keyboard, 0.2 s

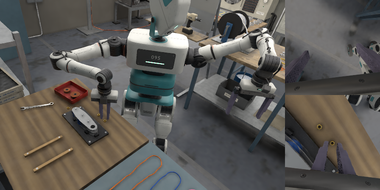R -129 806 831, 0 100 0, 100 0 -1, 23. L 518 604 703, 0 100 0, -99 0 11, 128. Base. Camera 845, 6 61 79, 100 -9 0

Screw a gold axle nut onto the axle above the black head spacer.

R> f15
